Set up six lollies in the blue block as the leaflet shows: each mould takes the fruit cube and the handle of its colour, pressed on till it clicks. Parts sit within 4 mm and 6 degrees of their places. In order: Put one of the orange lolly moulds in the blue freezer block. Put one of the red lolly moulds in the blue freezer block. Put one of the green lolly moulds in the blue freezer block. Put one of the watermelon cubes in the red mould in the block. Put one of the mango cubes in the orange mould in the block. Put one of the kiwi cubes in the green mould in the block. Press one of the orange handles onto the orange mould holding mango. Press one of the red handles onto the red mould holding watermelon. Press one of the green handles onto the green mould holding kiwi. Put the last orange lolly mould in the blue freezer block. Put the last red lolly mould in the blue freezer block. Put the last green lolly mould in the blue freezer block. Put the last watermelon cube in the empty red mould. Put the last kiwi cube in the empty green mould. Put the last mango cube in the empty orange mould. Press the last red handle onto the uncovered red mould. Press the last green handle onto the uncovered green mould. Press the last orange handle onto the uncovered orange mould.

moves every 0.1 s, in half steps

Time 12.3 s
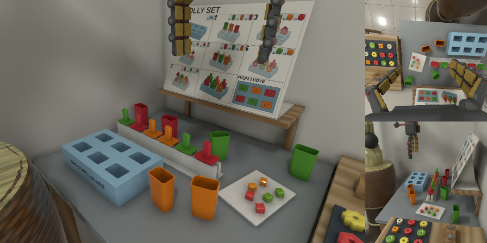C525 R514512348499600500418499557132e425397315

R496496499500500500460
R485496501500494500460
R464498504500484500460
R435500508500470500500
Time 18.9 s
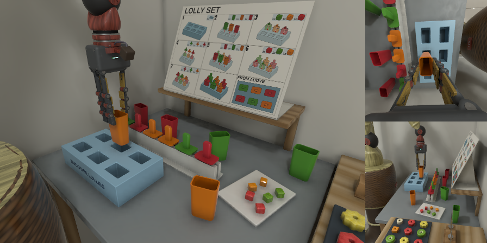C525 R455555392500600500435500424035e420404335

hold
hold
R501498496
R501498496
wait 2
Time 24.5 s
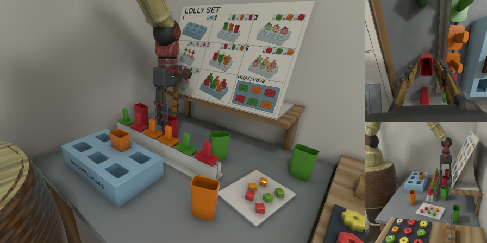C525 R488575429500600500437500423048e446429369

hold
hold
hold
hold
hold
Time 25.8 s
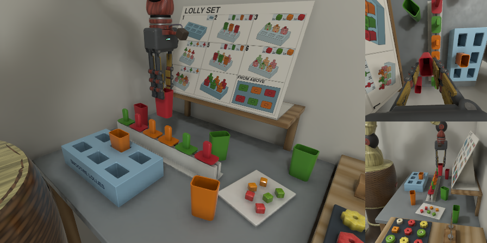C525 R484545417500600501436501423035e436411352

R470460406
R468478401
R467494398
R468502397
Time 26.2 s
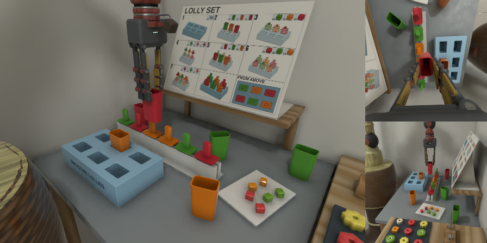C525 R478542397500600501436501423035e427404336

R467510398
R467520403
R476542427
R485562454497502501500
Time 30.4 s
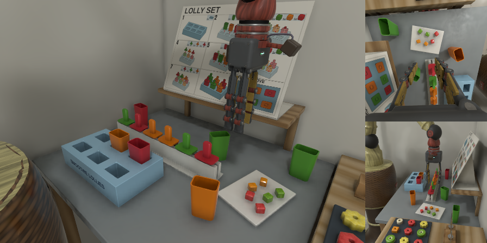C525 R537550371500600500432500427051e459416335

R606484507501502498500
R605484509
R606484513501502498500
R605486515
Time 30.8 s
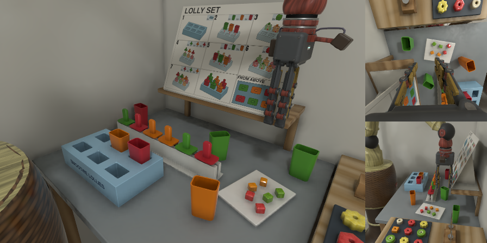C525 R561547374499600500431500427051e473425337

R605490517499502497500
R600506517499502497500
R590528516501502498500
R554560509501502498500
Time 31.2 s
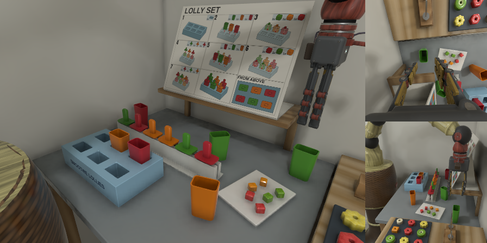C525 R581551377499600500430499428051e488440341

R520580503501502498500
R497570501
R492544499
R494516500
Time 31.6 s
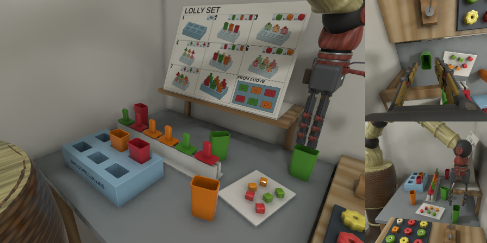C525 R582564377499600500430499429051e493449343

R496504499
hold
hold
hold
hold
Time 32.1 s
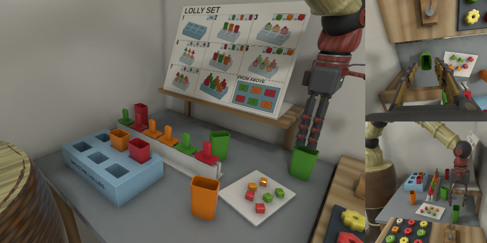C525 R582565377500600500430500429051e493449343

R494494500
R491494501
hold
hold
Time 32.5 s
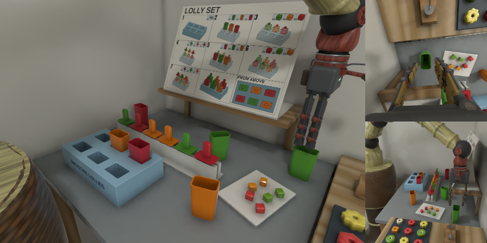C525 R581565378500600500430500429051e492449343

hold
R498510499
R498526499
R498540499500502500500
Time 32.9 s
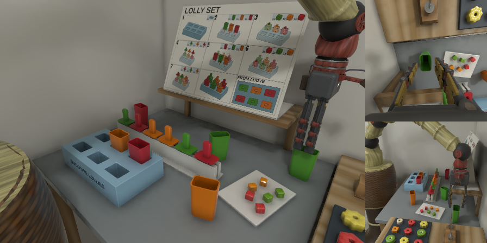C525 R582569378499600500430499429051e493451343

R500540500
R498530499
R496516499
R496502501
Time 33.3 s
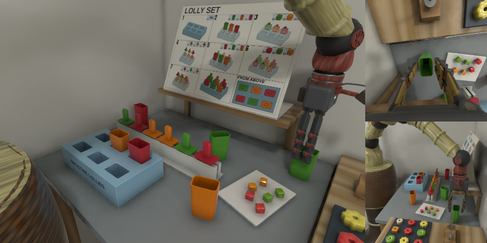C525 R582575378499600500429499429051e495455344

hold
hold
R498496499501500498482
hold
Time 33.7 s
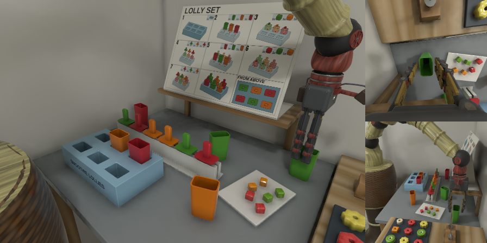C525 R582575378500600500429500429051e495454344

hold
hold
hold
hold
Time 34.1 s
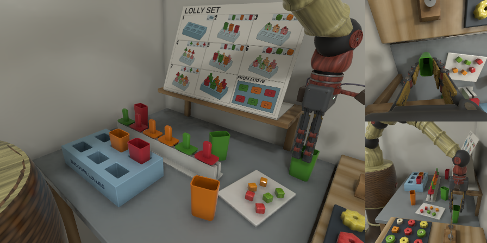C525 R582575378500600500429500429036e495454344

hold
hold
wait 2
R496474499
R496448499
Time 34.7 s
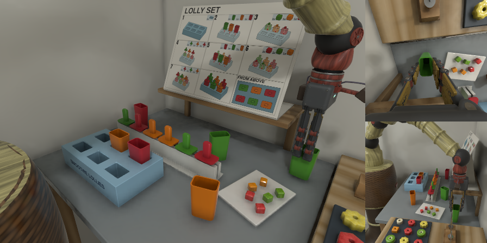C525 R582572378500600500429500429035e494453344

R496416499
R494398498500498500500
R492384499
R488386498
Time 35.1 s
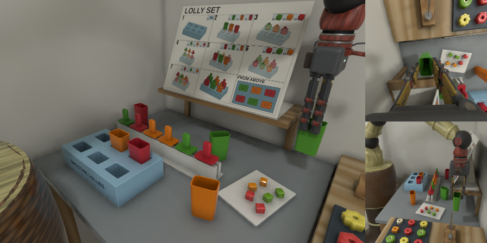C525 R581551378501600500430501429035e489443342

R482388498
R471392498
R455398496499498502500
R436410496
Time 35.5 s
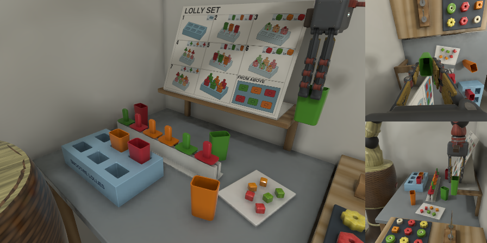C525 R574530377500600500431500428035e481430339

R415438494
R398466495
R387486495499498502500
R389494496
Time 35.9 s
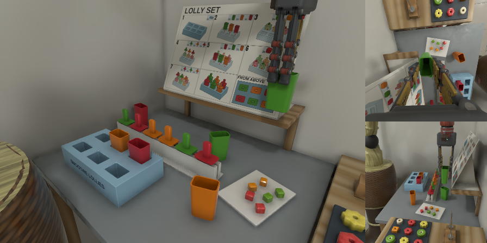C525 R553524376501600500431501428035e465416335

R387498499
R389498502
R387496506499498502500
R388496508
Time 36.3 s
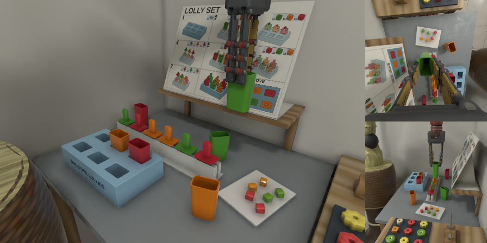C525 R530524377501600500432500427035e448407332

R390496511
R389496513
R389496517501498503500
R390496522
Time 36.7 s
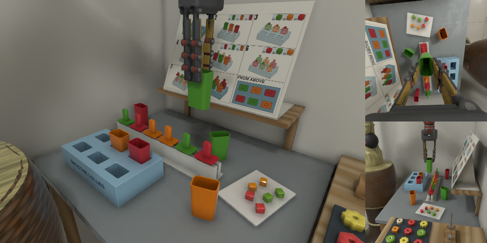C525 R507523380501600500432501426035e433401328

R391498524500498500500
R392498527
R393496529501498503500
R395496532
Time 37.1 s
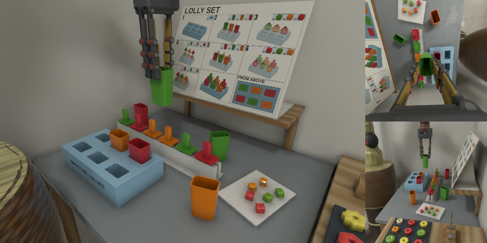C525 R484523386501600500433501426035e421398324

R397496532
R397496537
R398498539501498503500
R399498542
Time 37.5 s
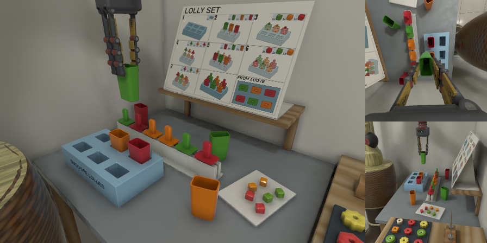C525 R462523394501600500434500425035e413397320

R401500545501498503500
R403504545
R410524544
R424546538501498503500
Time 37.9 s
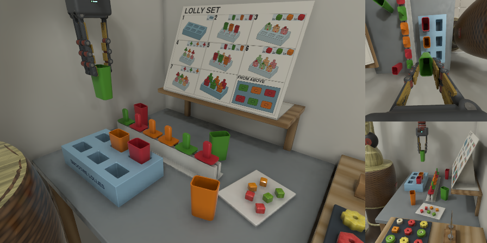C525 R442527403501600499434500425035e410397322

R456576522
R484594509
R500602500
R503596499
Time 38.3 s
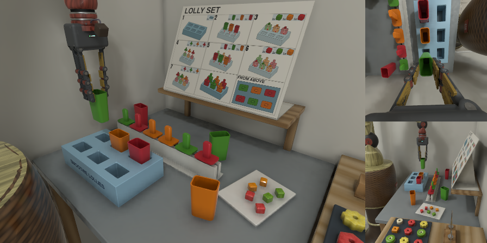C525 R438547406500600499435500424035e413402334

R501572498502498501500
R501544498
R501516498
hold
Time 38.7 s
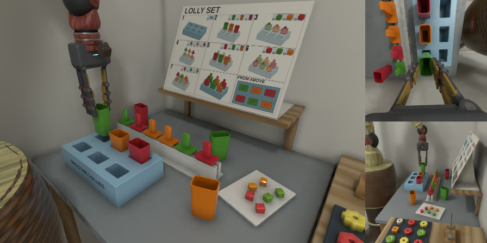C525 R438556406500600500435500424035e415406341

hold
R501498498
hold
hold
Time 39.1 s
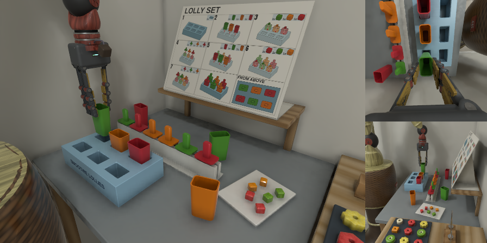C525 R438556406500600500435500424035e416406342

R501498496
R504498495
hold
hold
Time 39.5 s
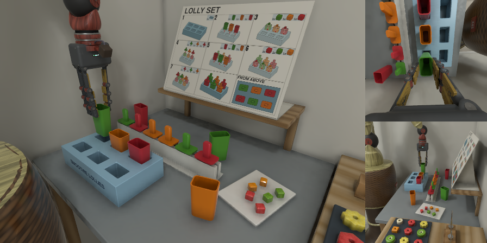C525 R439556406500600500435500424035e416406342

hold
R499506496
R498518493501500498500
R498534493
R501544498
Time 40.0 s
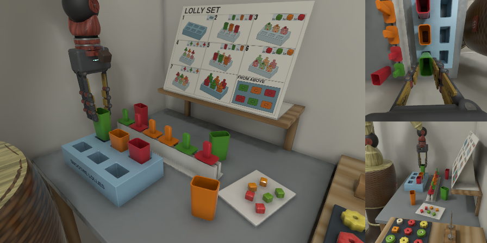C525 R438560405501600500435501424035e416407344

R501546498
R501540498
R501526498
R499514497500500500511
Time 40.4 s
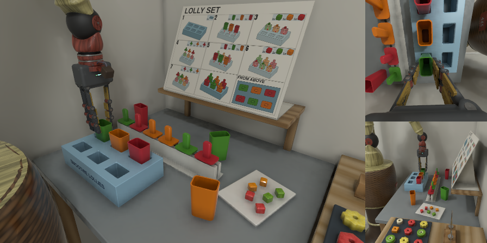C525 R439569405501600500435500424035e419412351

R499504496
hold
hold
hold
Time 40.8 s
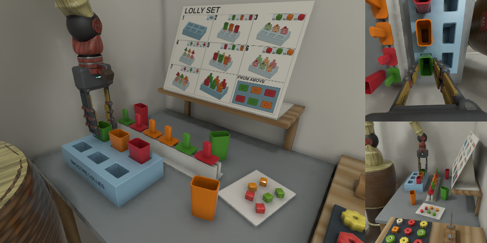C525 R438570405501600499435500424043e419412351

hold
hold
hold
R501478498
R506458496500500500477
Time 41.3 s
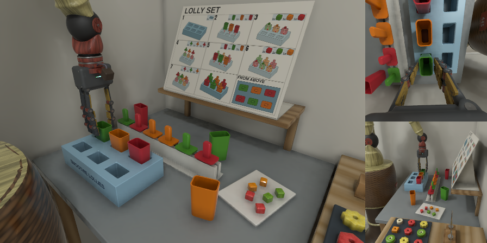C525 R438569405501600499435500424046e418412350

R528444481501496498500
R554444462500490500500
R577462452500488500500
R593484444500488500500
